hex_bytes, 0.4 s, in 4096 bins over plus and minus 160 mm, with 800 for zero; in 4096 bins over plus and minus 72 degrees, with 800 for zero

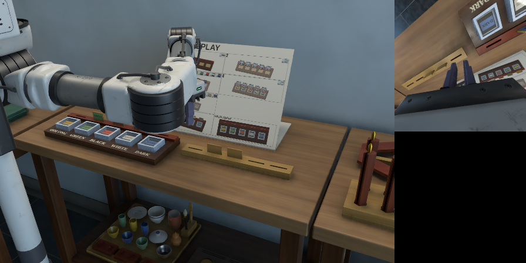R -50 462 969, 0 100 0, -70 0 72, 16. Base. Camera 1377, -2 46 89, 100 4 0

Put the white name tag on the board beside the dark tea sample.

78B5BA8B480480764FDB4800800800
